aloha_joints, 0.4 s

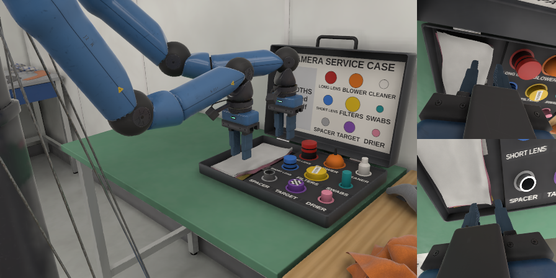R joints -34 22 80 0 -102 -2, 486 61 85, 0 1 -100, 58 -81 -1, 31. L joints -4 37 55 0 -92 39, 645 176 85, 0 0 -100, 58 -81 0, 31. Torso joints 736. Base. Camera 315 -881 498, 8 93 -36, 99 -11 -6
[-0.069, 0.645, 0.967, 0.001, -1.610, 0.688, 0.33, -0.595, 0.391, 1.390, 0.007, -1.781, -0.026, 0.33, 0.736, 0.000, 0.000, 0.000]

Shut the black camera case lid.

[-0.057, 0.621, 1.046, 0.001, -1.665, 0.675, 0.37, -0.613, 0.395, 1.420, 0.008, -1.816, -0.008, 0.33, 0.736, 0.000, 0.000, -0.001]
